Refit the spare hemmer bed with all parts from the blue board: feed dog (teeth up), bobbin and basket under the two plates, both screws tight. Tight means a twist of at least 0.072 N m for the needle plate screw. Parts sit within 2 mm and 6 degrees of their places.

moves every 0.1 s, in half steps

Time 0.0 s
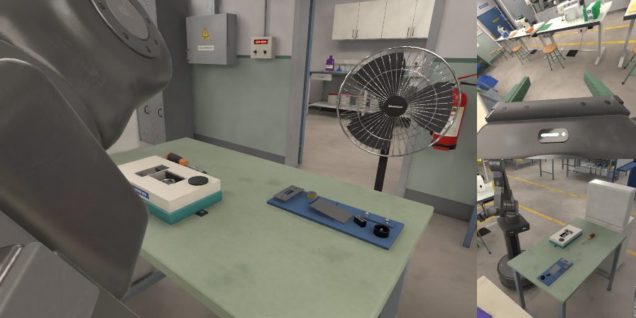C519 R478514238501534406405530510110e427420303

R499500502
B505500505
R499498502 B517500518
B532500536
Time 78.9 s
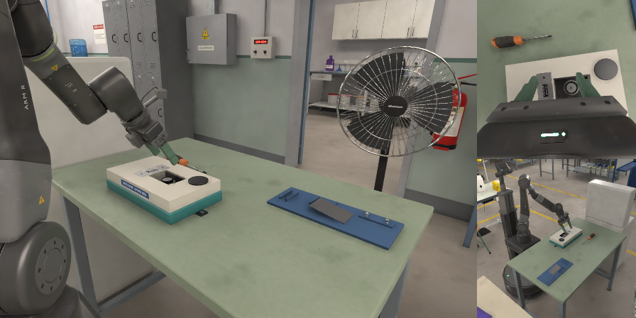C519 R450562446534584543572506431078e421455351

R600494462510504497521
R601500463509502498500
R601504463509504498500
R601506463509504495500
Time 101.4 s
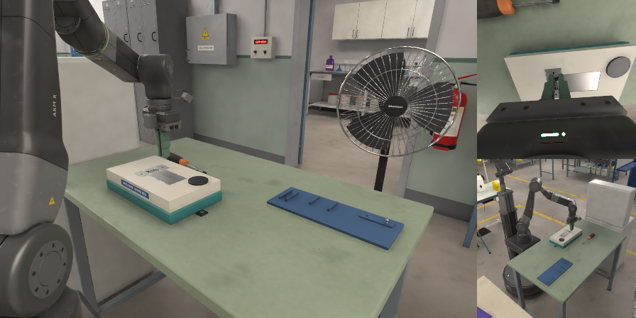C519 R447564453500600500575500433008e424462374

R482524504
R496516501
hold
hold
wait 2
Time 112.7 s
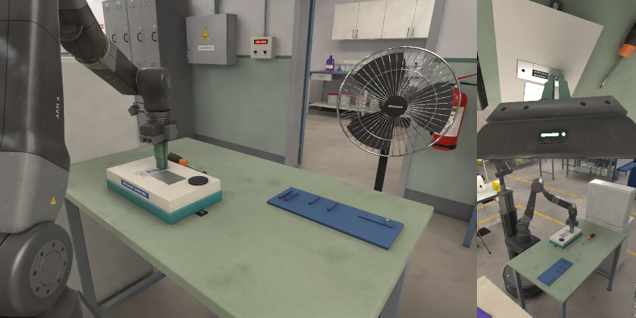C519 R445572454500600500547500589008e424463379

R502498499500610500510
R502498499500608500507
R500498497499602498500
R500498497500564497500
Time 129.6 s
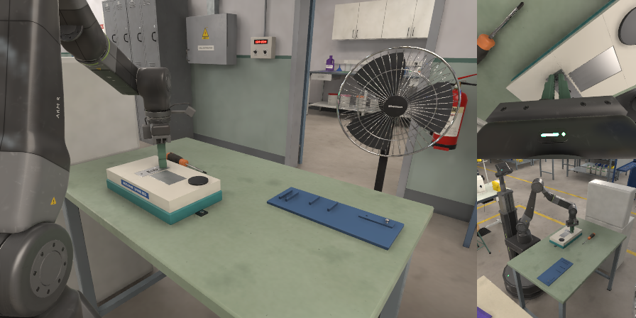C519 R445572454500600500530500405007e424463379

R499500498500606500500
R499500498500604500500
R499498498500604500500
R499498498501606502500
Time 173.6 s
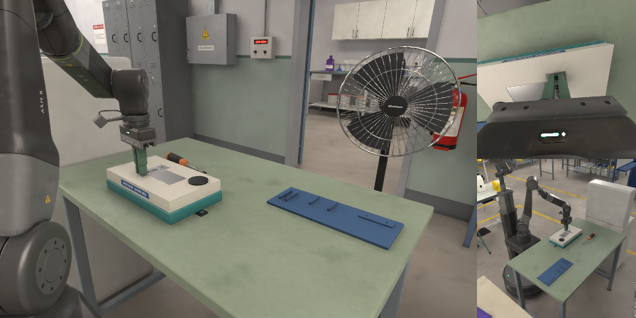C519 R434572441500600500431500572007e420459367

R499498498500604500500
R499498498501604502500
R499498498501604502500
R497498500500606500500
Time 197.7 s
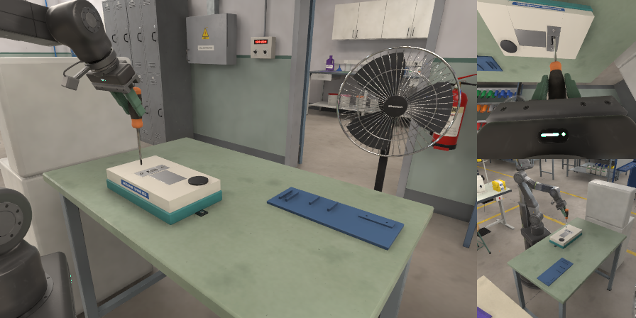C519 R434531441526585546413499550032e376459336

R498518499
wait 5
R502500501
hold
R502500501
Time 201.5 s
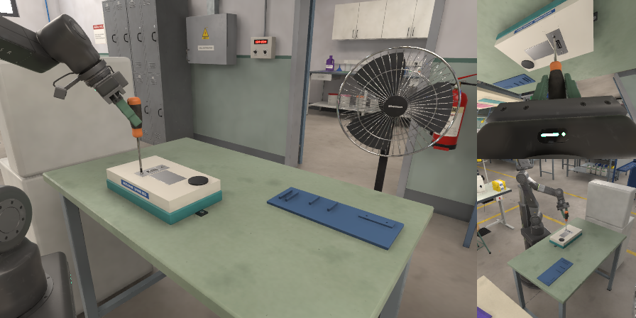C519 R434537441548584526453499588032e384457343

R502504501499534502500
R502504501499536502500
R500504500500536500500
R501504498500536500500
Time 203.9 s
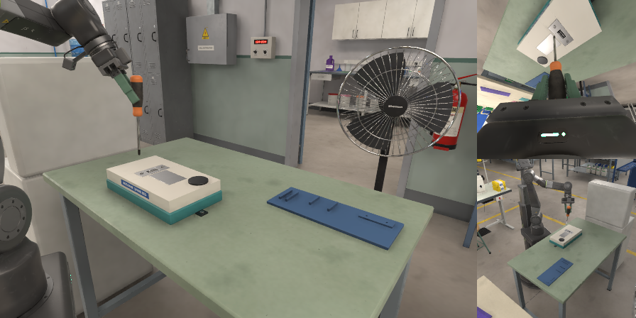C519 R435523446550587499482512598032e385455358

R508496540474474509500
R508510537477474508500
R507516535477474508500
R507518532474474509500
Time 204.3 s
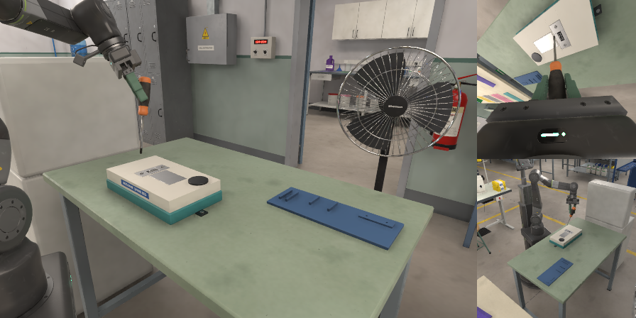C519 R437526454545589492462527588032e386454371

R507520532474474509500
R507524532477474508500
R506524529477474508500
R507524527476474510500
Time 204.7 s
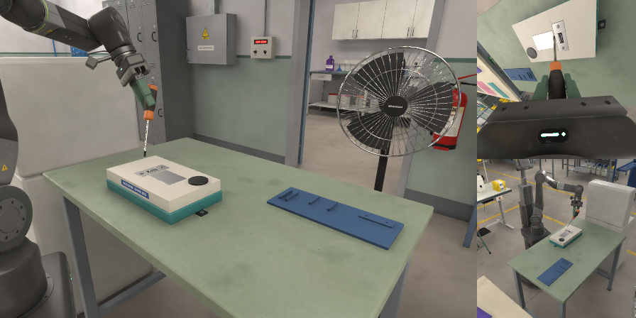C519 R438531461541590484443540572032e388456384

R507524527474476509500
R506524529475476507500
R505524528477474508500
R506524526477474508500
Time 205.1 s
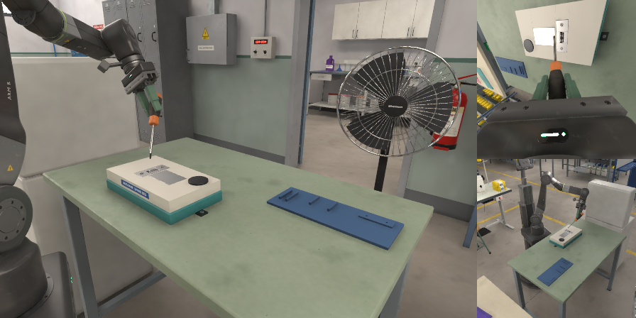C519 R439537468540588475428547551032e390459397

R507524527474474509500
R509524529474474509500
R507524527477474508500
R507522527477474508500
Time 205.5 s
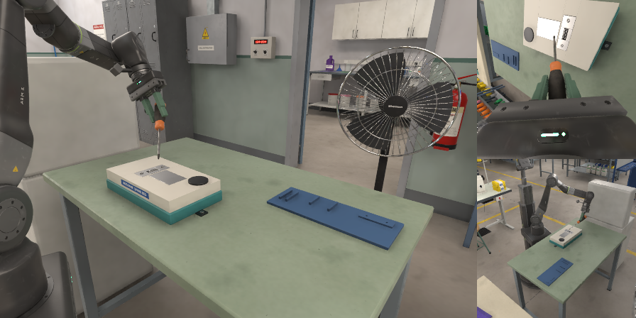C519 R441542475540585466417549527032e392463410

R507522527474474509500
R507524527474474509500
R507524527477476508500
R509522526477476508500
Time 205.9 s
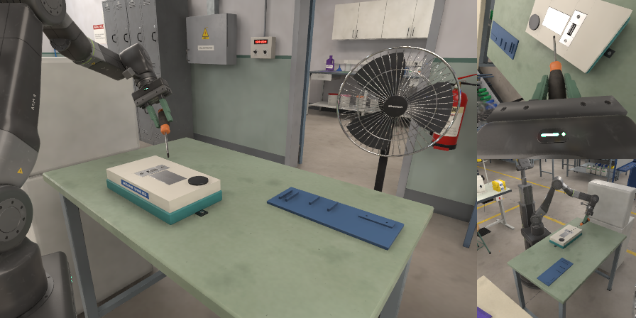C519 R442547480541581459412547504032e393469422

R509522526475474507500
R507524527474474509500
R506526526476474510500
R507526525477474508500
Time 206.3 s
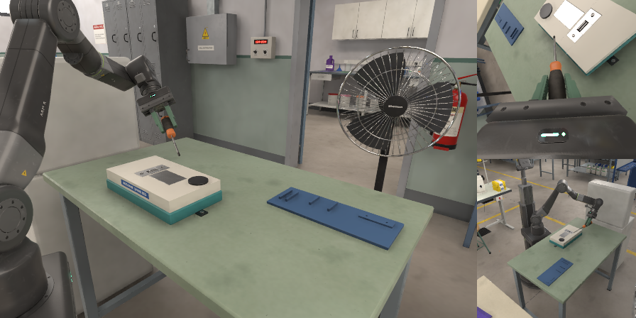C519 R445553488545575452411538475032e394477432

R508526523477474508500
R506528522475474507500
R506530522474474509500
R506530522474474509500
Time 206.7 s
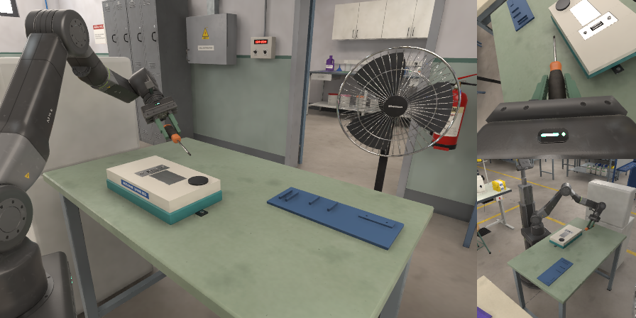C519 R446559492550569448415527454032e394484441

R506530519477474508500
R506532516477474508500
R506536516477474508500
R506548516477476508500
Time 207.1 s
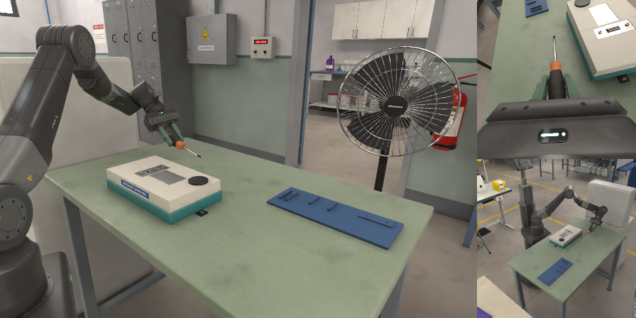C519 R448568498557562446426509433032e394492448

R505558513478478506500
R503558510485484504500
R502554504493492503500
R501542498
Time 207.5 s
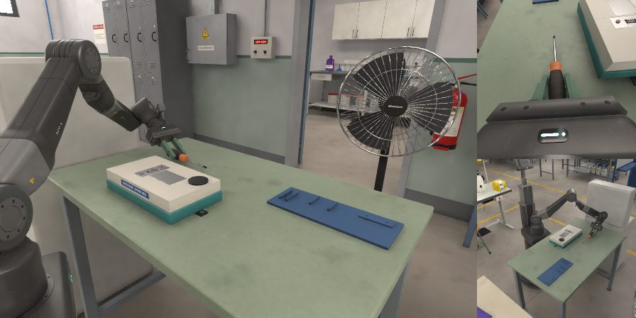C519 R448580500560559446433500426032e394500454

R500530497
R498516499
R498506499500500500523
hold
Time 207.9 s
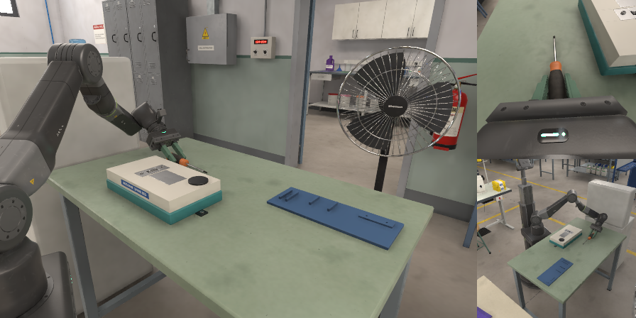C519 R448584500560559446433500426032e394502456

R500502497
hold
hold
hold
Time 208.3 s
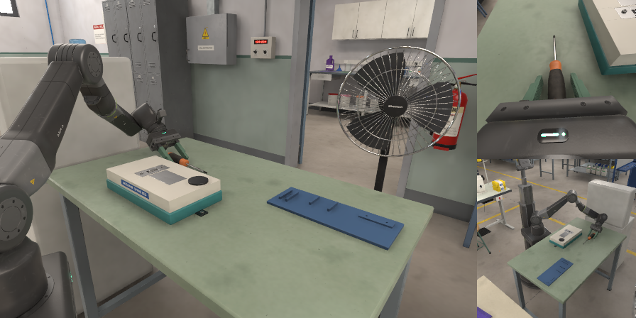C519 R448584500560559446433500425055e394502456

hold
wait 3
R500496497
R498496496
hold
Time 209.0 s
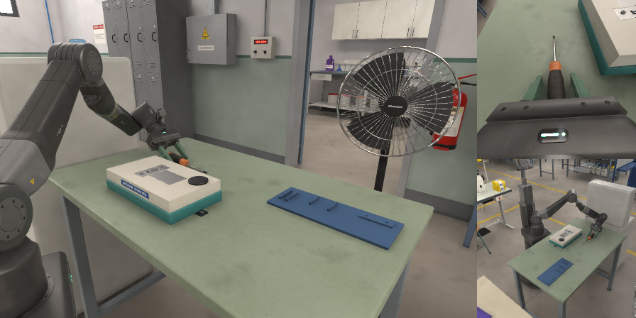C519 R448584499560559446433500426055e394501456

hold
hold
R500472497
R498446496500500500540
R496422492500500500540
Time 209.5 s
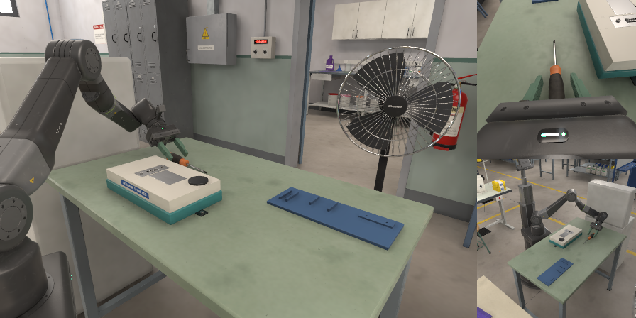C519 R448580499560559446433500426055e394499454

R491412489500500500540
R487412483500500500540
R484422478500500500523
R485436480
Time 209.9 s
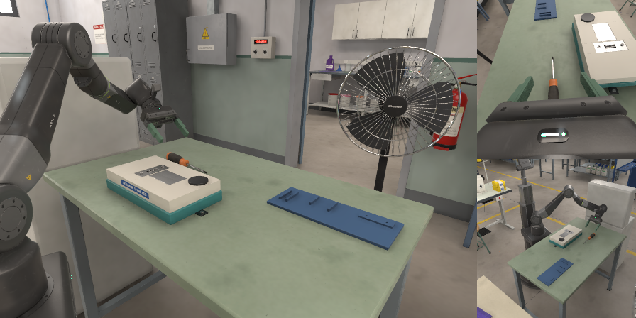C519 R446561496560559446433500425095e392489446

R487452483
R493474490
R497490493
hold
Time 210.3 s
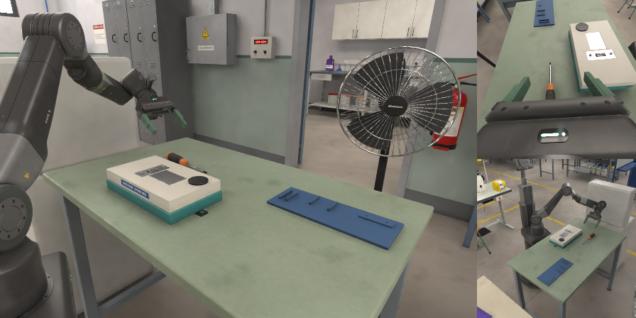C519 R444554494560559446433500425110e391486443

hold
hold
hold
hold
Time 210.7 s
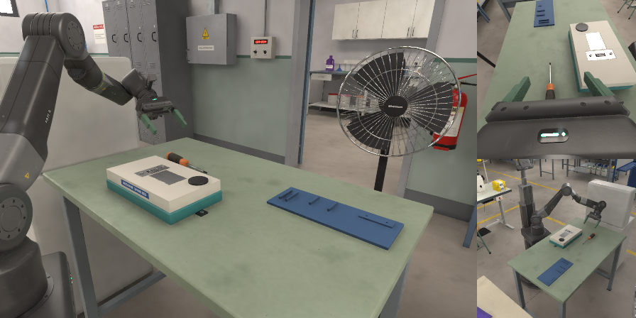C519 R444554494560559446433500425110e391486443

hold
hold
hold
hold
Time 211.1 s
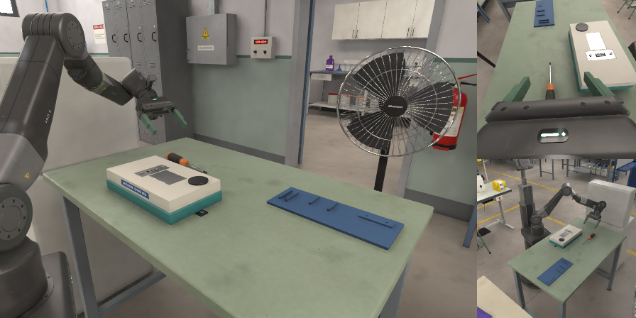C519 R444554494560559446433500425110e391486443

done
